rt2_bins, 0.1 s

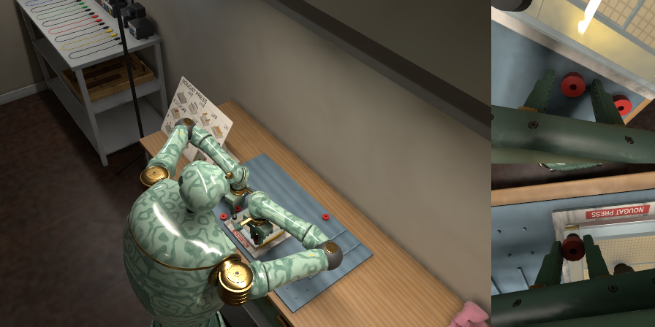R 321 -37 960, 0 1 -100, -13 99 0, 28. L 382 172 884, 0 0 -100, -97 -26 0, 48. Base. Camera -317 -775 2354, 43 55 -71, 80 -59 2

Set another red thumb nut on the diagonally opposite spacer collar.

0 128 128 128 128 128 128 213 128 128 128 128 128 128 213 128 128 128
